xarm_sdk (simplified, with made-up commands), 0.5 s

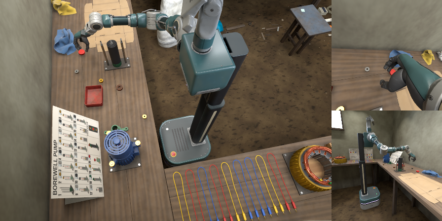R 590 -463 956, 15 25 -96, 83 -55 -1, 35, tips 15 23 124, 23 73 125, 6 72 125, -10 40 66, -21 39 59. Base. Camera 337 542 2036, -12 -42 -90, -97 22 3
arm.set_servo_cartesian([590.0, -462.6, 956.2, -179.1, -17.0, 56.3])
arm.set_gripper_position(308)
arm.move_thumb(15.4, 22.6, 124.1)
arm.move_index(23.4, 72.6, 125.2)
arm.move_middle(6.1, 72.2, 125.0)
arm.move_ring(-10.0, 39.8, 65.9)
arm.move_little(-21.0, 39.1, 59.1)
base.move(0.0, 0.0, 0.0)

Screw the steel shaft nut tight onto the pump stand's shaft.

arm.set_servo_cartesian([647.3, -426.9, 892.5, -179.5, -3.9, 39.0])
arm.set_gripper_position(309)
arm.move_thumb(15.4, 21.8, 124.1)
arm.move_index(23.4, 71.8, 125.8)
arm.move_middle(6.2, 72.0, 125.5)
arm.move_ring(-9.9, 40.3, 66.0)
arm.move_little(-21.2, 39.1, 59.7)
base.move(-0.1, -0.1, 0.0)
